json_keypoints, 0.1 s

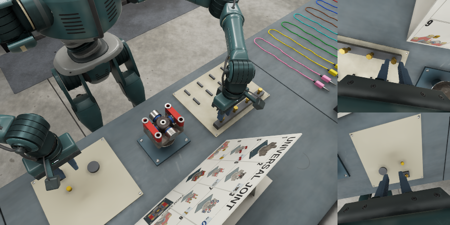R 429 -291 117, 1 0 -100, 0 -100 0, 27. L 552 208 66, 1 0 -100, 0 -100 0, 25. Base. Camera 761 -211 716, -43 35 -83, 62 78 1
{"right": {"points": [428.0, -291.1, 236.5, 428.7, -267.7, 116.5, 428.9, -315.1, 116.6]}, "left": {"points": [551.7, 207.4, 186.4, 552.3, 185.1, 66.4, 552.4, 230.1, 66.5]}, "base": [0.0, 0.0, 0.000]}

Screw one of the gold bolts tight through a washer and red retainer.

{"left": {"points": [551.1, 206.7, 174.4, 551.7, 184.3, 54.4, 551.9, 229.2, 54.5]}}
